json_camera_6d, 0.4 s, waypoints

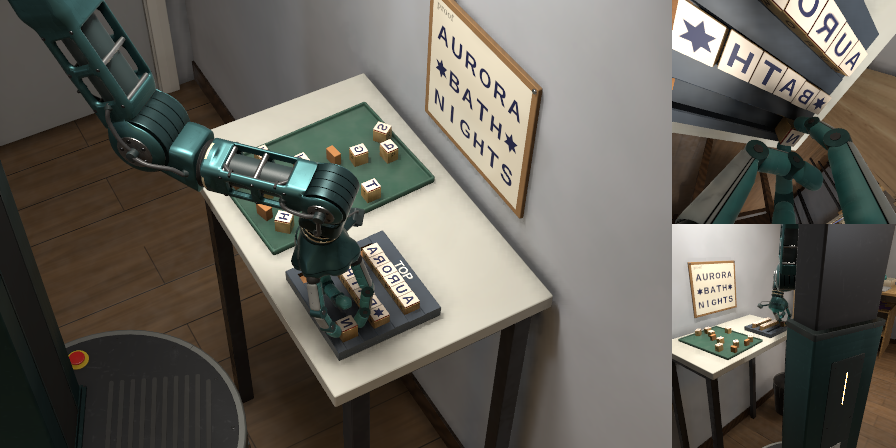R 8 137 1641, 21 87 46, 46 33 -83, 32, tips 0 30 106, 20 12 157, -17 10 156. Base. Camera 1357, -2 -67 -74
{"arm": {"position": [0.008, 0.137, 1.641], "rotation": [0.865, -0.381, 0.327, 0.456, 0.325, -0.828], "gripper": 0.032, "thumb": [0.000, 0.030, 0.106], "index": [0.020, 0.012, 0.157], "middle": [-0.017, 0.010, 0.156]}, "base": [0.000, 0.000, 0.000]}

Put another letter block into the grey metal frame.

{"arm": {"position": [0.009, 0.140, 1.643], "rotation": [0.865, -0.382, 0.327, 0.456, 0.325, -0.828], "gripper": 0.017, "thumb": [0.000, 0.029, 0.106], "index": [0.007, 0.005, 0.153], "middle": [-0.007, 0.004, 0.152]}, "base": [0.000, 0.000, 0.000]}
